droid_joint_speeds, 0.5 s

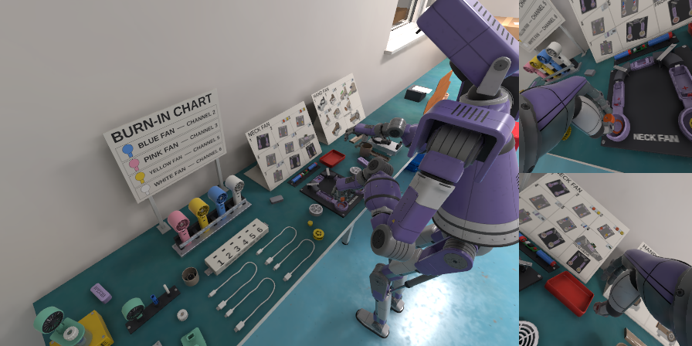R joints 9 21 -11 121 4 -49 14, 468 -177 123, 41 2 -91, 90 15 41, 45, tips 15 17 124, 24 77 125, 6 77 125, -10 40 66. L joints 15 31 -47 130 -17 -98 76, 317 136 63, 0 0 -100, -89 -46 0, 13, tips 15 -30 124, 23 -59 126, 6 -58 125, -11 -43 55. Torso joints 497. Base. Camera -23 918 899, 56 -51 -65, -70 -71 -5

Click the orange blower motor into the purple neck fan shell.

[0.00, 0.00, 0.00, 0.00, 0.00, 0.00, 0.00, 0.53, 0.000, 0.000, 0.000, 0.000, 0.000, 0.000, 0.000, 0.000, 0.000, 0.000, 0.000, 0.000, -0.03, 0.00, -0.02, -0.07, -0.03, 0.08, 0.04, 1.00, 0.000, 0.000, 0.000, 0.000, 0.000, 0.000, 0.000, 0.000, 0.000, 0.000, 0.000, 0.000, 0.000, 0.000, 0.000, 0.000]
